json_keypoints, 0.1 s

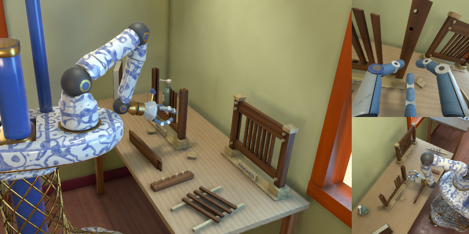R 488 181 889, 95 7 -30, 0 -98 -22, 30, tips 0 -23 146, 20 11 147, -20 12 146. Base. Camera -12 -1296 1635, 30 85 -44, 95 -32 4
{"arm": {"points": [374.0, 173.1, 924.9, 488.4, 205.3, 894.8, 488.2, 156.5, 883.7], "thumb": [0.0, -23.2, 146.3], "index": [19.7, 11.1, 146.5], "middle": [-20.0, 11.6, 146.1]}, "base": [0.0, 0.0, 0.000]}

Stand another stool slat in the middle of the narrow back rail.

{"arm": {"points": [388.7, 131.3, 924.0, 501.0, 156.2, 881.7, 495.1, 108.4, 867.6], "thumb": [0.0, -23.3, 146.3], "index": [19.9, 11.0, 146.5], "middle": [-20.2, 11.6, 146.0]}, "base": [0.0, 0.2, 0.000]}
